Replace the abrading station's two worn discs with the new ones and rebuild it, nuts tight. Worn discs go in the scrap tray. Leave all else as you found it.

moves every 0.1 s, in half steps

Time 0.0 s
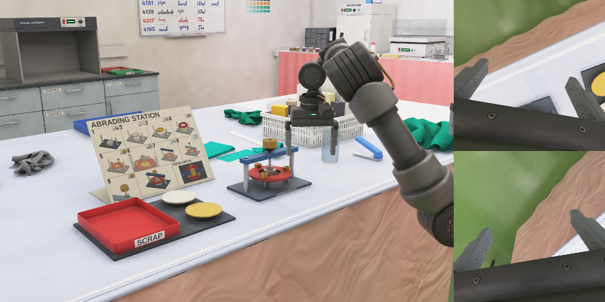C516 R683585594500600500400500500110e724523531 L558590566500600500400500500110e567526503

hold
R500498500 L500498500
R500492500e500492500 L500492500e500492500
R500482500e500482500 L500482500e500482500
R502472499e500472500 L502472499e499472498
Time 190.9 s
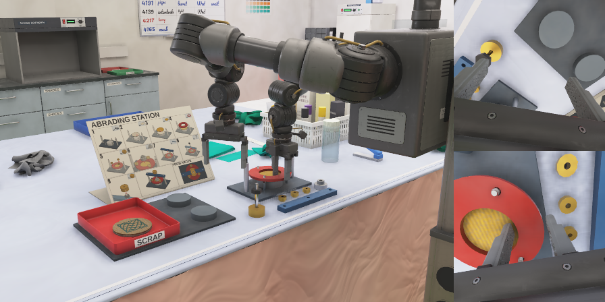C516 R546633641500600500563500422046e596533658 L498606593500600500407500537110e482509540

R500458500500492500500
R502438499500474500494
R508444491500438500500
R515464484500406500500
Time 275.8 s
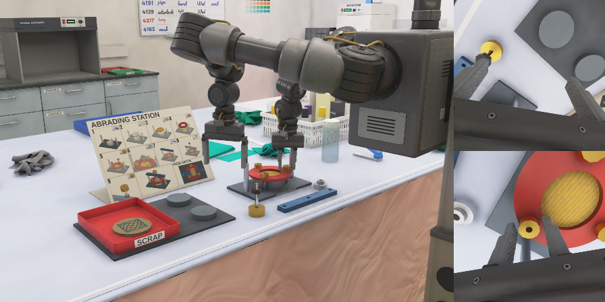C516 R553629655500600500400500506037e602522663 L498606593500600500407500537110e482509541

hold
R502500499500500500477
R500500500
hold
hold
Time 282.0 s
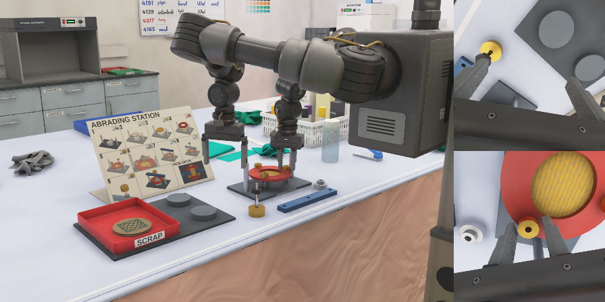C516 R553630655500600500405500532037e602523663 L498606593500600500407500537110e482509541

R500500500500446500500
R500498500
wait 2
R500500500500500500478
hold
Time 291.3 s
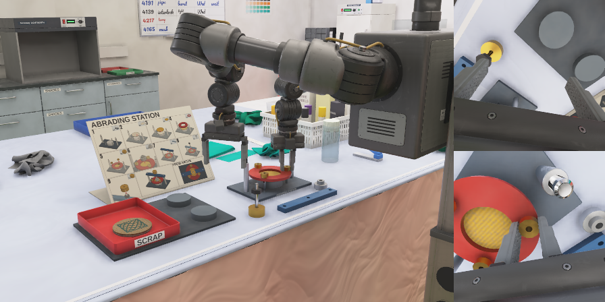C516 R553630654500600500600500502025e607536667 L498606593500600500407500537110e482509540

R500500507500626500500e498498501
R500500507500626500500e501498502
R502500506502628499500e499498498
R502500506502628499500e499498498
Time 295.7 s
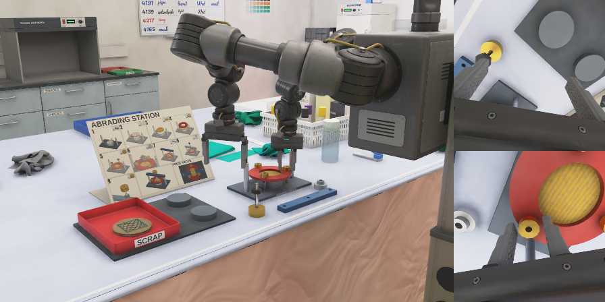C516 R553630655501600500402501519037e602524663 L498606593500600500407500537110e482509540

R500500500500502500477
hold
hold
hold
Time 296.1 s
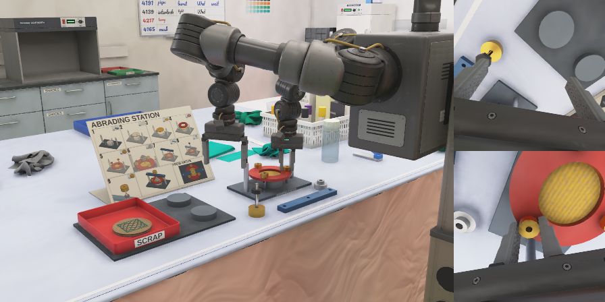C516 R553630655501600500402501520027e602524663 L498606593500600500407500537110e482509540

R500500500498526501500
R500500500500572503500
R500500500500610503500
R498500501501624502500
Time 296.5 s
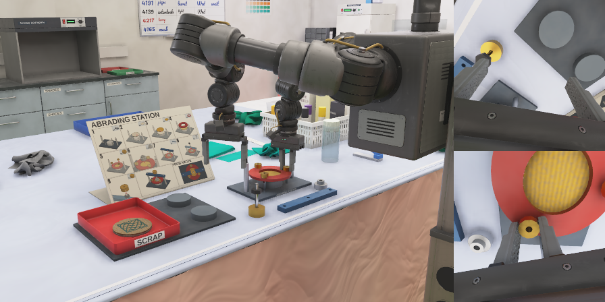C516 R553630655500600500425500567027e604527665 L498606593500600500407500537110e482509540

R498500501501624502500
R498500501501626502500
R497500502501626502500
R497500502501626502500
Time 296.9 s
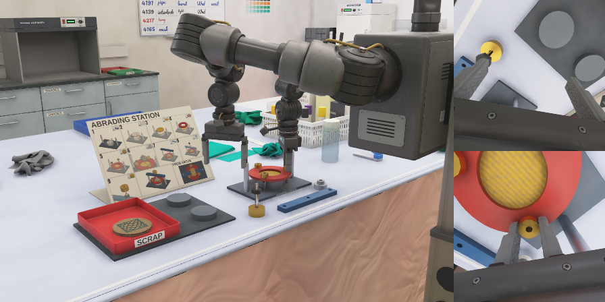C516 R553630654500600500503500600027e606534667 L498605593500600500407500537110e482509540

R497500502501626502500e501520502
R498500504502626499500e498504497
R498500504502626499500e498498497
R496500505502628499500e498500497
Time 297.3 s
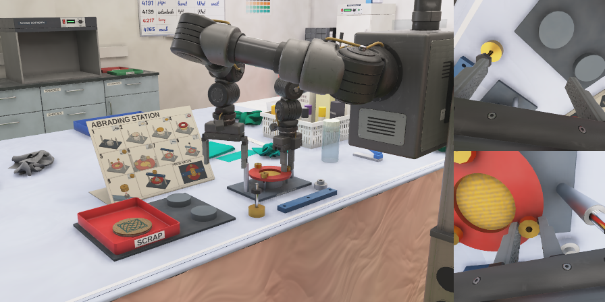C516 R553630654500600500571500570027e606536667 L498605593499600500407499537110e482509540

R498500507503626500500e496498498
R499500506503624500500e497498500
R499500506502626499500e499496498
R499500506502626499500e499498498
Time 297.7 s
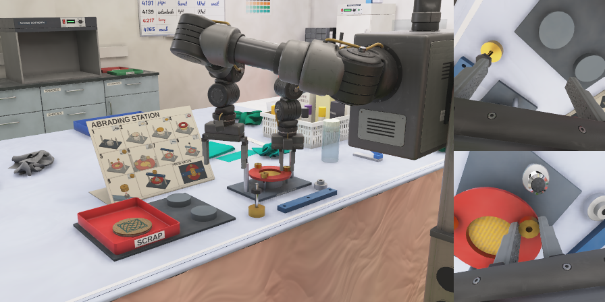C516 R553630654500600500600500491027e606536667 L498606593500600500407500537110e482509540

R500500507502626499500e499500498
R502500506502626499500e500500500
R502500506502628499500e500502500
R502500506502626499500e499496498
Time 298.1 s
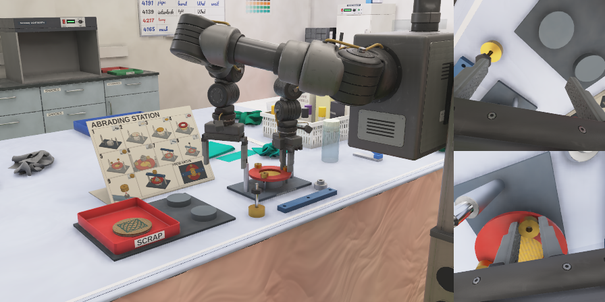C516 R552630654500600500556500417027e606537667 L498606593500600500407500537110e482510540

R504500505500598500500
R504500505500554500500
hold
hold
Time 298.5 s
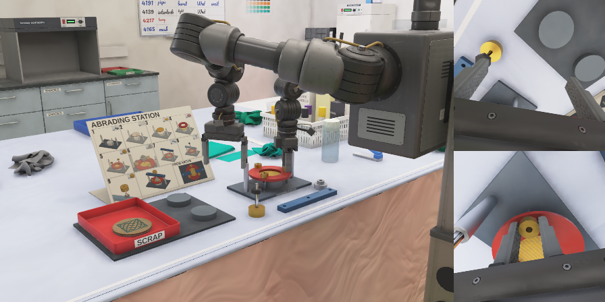C516 R552630654500600500515500401027e607537667 L498606593500600500407500537110e482509540

R502500503
R502500503500506497500
R502500503500524497500e498496497
R502500503500542500500e498492501
R502500503500536500500
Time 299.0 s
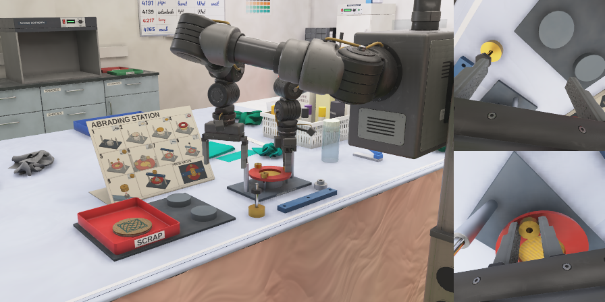C516 R553630654500600499501499400027e606537667 L498606593500600500407500537110e482509540

R500500503500518500510
hold
hold
R500500503
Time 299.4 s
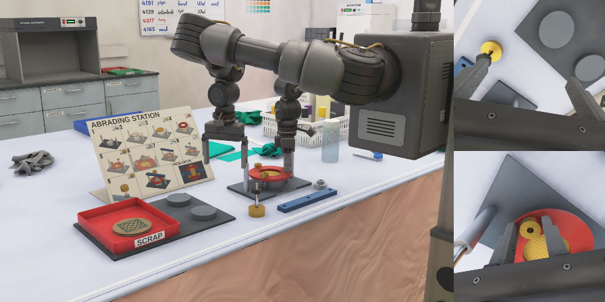C516 R553630655500600499493500400037e606536667 L498605593500600500407500537110e482509540

R500496500500498500503
R492472503500488500500
R476448508500472500500
R441458522500438500500e451456462
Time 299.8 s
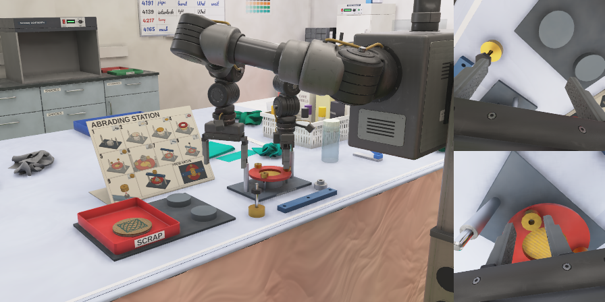C516 R551625656500600499502499400040e605533666 L498605593500600500407500537110e482509540

R412486533500410500500e423474428
R400502537500402500500e410494403
R406502535500408500500
R424502529501424502500
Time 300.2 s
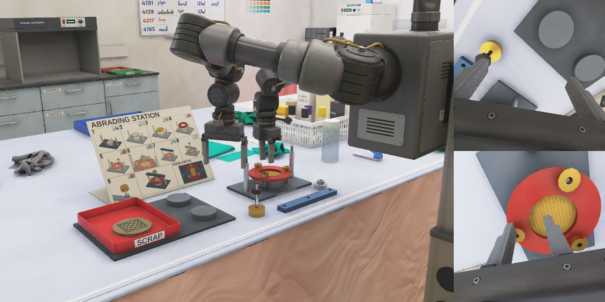C516 R533624663502600499559498419040e589531649 L498606593500600500407500537110e482509540

R455498516502454503500
R485498506
hold
hold
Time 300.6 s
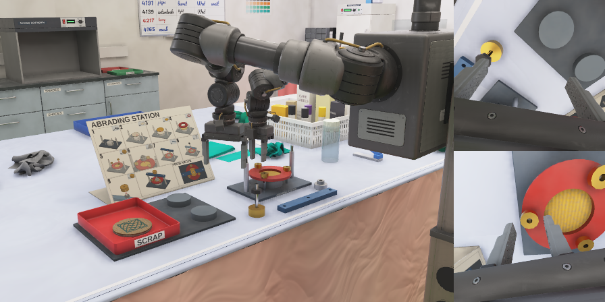C516 R528624665500600500574500433040e583534641 L498605593500600500407500537110e482509540

hold
hold
R499518498500504500500
R500534500500508500500
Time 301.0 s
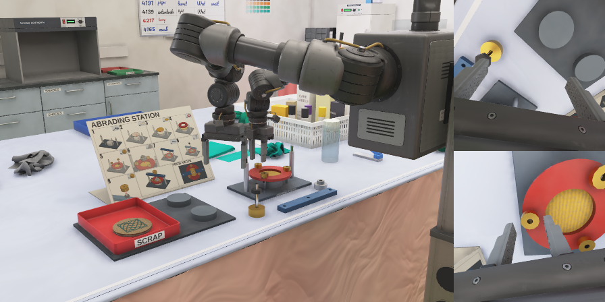C516 R527625665500600500574500432040e583535640 L498606593500600500407500537110e482509540

R500536500500508500500
R498524501
R500512500
hold
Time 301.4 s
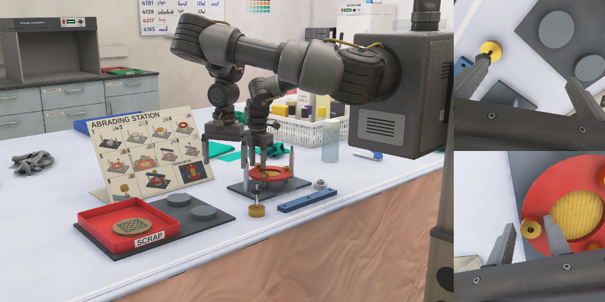C516 R527630665500600500571500430040e582540638 L498606593500600500407500537110e482509540

R500500500
hold
R500500500
R500500500500500500474
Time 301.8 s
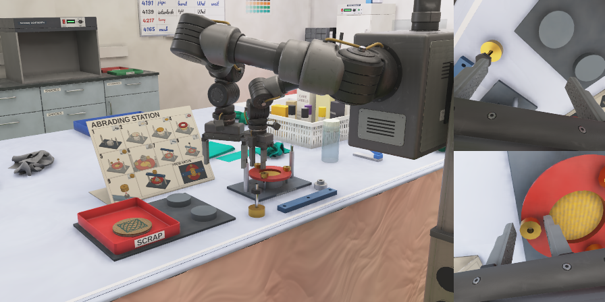C516 R527631665500600500571500430040e582540638 L498606593500600500407500537110e482509540

hold
hold
hold
R498498501
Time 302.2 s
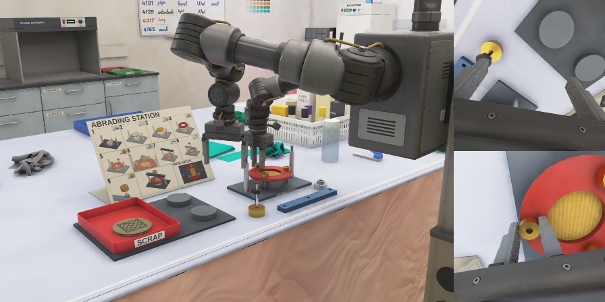C516 R528631664500600500571500430027e582541638 L498605593500600500407500537110e482509540

hold
hold
hold
R498498501500524500500
